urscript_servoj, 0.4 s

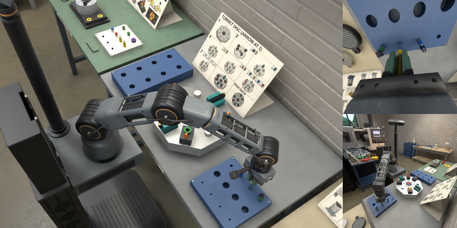R joints 46 51 66 0 63 -46, 461 -423 108, 0 0 -100, 0 100 0, 13. Torso joints 527. Base. Camera -91 -718 1153, 34 52 -78, 85 -52 2
servoj([0.8112, 0.8950, 1.1517, -0.0015, 1.0910, -0.8063])
rq_move(219)
set_torso([0.527])
set_base([0.000, 0.000, 0.0000])

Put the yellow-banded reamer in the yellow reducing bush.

servoj([0.7650, 0.7543, 1.1959, -0.0019, 1.1890, -0.7602])
rq_move(254)
set_base([0.000, 0.000, -0.0003])
